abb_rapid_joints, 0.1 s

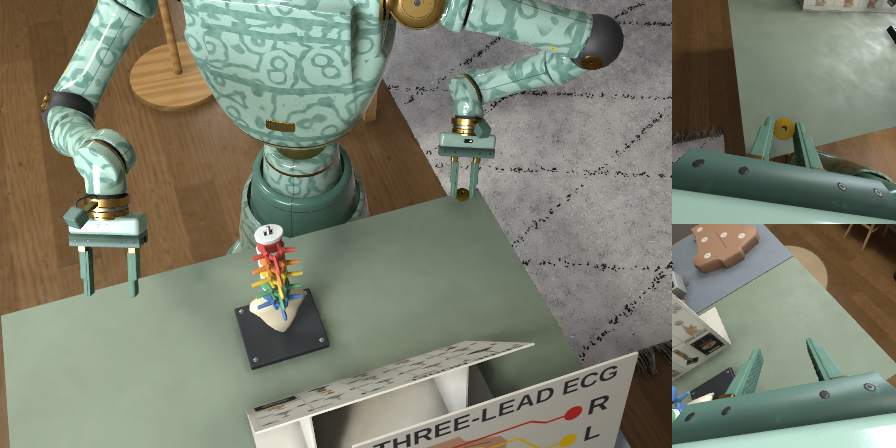R joints 48 28 -38 107 58 -103 -114, 594 -171 222, 64 10 -76, 15 -99 0, 61. L joints 24 84 -123 131 -35 -89 -20, 134 378 44, 67 8 -74, 11 -99 0, 27. Torso joints 325. Base. Camera 1144 300 1218, -59 -11 -80, -19 98 0
T_ROB_R: MoveAbsJ [47.8,27.9,-38.1,106.5,58.1,-102.6,-113.8], vmax, fine, tool0;
T_ROB_R: g_MoveTo 60.6;
T_ROB_L: MoveAbsJ [23.9,84.1,-123.0,131.4,-35.2,-88.7,-19.9], vmax, fine, tool0;
T_ROB_L: g_MoveTo 26.5;
Set_torso [324.8];
Set_base [0.0,0.0,0.0];

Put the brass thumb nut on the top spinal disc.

T_ROB_L: MoveAbsJ [24.0,85.1,-122.9,132.4,-35.5,-88.3,-20.5], vmax, fine, tool0;
T_ROB_L: g_MoveTo 16.9;
Set_base [0.1,0.0,0.0];
